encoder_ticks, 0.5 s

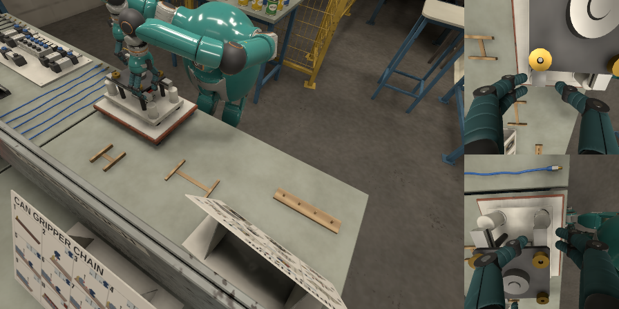R joints 128 95 -73 133 -58 97 77, 332 -245 201, -1 -1 -100, -99 14 1, 44, tips 0 -31 145, 12 30 147, -12 30 146. L joints 127 29 -68 78 -76 101 -110, 471 -69 199, 1 0 -100, -99 15 -1, 44, tips 0 30 145, 12 -30 146, -12 -31 146. Torso joints 412. Base. Camera 1027 452 765, -59 -18 -79, -39 92 8
3505,3125,1216,3557,1391,3147,2922,44,0,-31,145,12,30,147,-12,30,146,3498,2379,1272,2930,1181,3202,801,44,0,30,145,12,-30,146,-12,-31,146,412,0,0,2048

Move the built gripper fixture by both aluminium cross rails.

3555,3210,1261,3485,1458,3275,2828,44,0,-32,146,12,31,147,-12,30,146,3581,2496,1233,2994,1293,3215,784,44,0,30,145,12,-30,146,-12,-31,146,412,0,0,2048
